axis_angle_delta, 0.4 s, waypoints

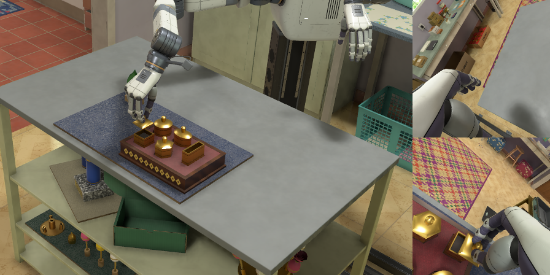R 563 -668 136, -1 1 -100, 64 -77 -1, 5, tips 15 37 124, 24 58 126, 6 56 125, -10 41 57, -22 42 51. L 451 -29 289, 0 0 -100, -100 0 0, 96, tips 15 12 123, 21 -106 124, 4 -106 125, -13 -107 122, -28 -104 102. Base. Camera 2106 -820 1087, -82 18 -55, 17 98 7

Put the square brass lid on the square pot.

right position: 1.5 0.1 -1.0; rotation: -0.47 -0.53 0.71 0.7; gripper: 0.0; thumb: 0.1 1.5 -0.6; index: -0.2 -0.9 -0.3; middle: 0.0 -0.7 -0.3; ring: -0.1 0.1 -0.1; little: 0.0 0.0 0.0
left position: -0.1 0.0 0.1; rotation: -0.91 -0.41 0.03 0.1
base: 0.0 0.0 0.0
